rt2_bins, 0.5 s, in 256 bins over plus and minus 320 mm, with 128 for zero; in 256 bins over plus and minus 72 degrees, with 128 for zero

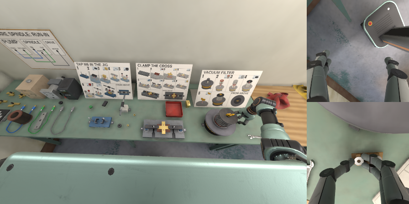R 442 -612 880, 0 0 -100, 89 47 0, 15, tips 0 -16 145, 12 16 146, -12 16 146. L 109 330 832, 0 0 -100, -64 -77 0, 126, tips 0 75 145, 12 -74 147, -12 -74 147. Base. Camera 121 1 1609, 54 2 -84, 3 -100 0

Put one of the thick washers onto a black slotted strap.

0 128 128 132 128 128 128 254 128 128 128 128 128 128 128 128 128 128 128 128 128 128 128 0 128 128 128 128 128 128 128 128 128 128 128 128
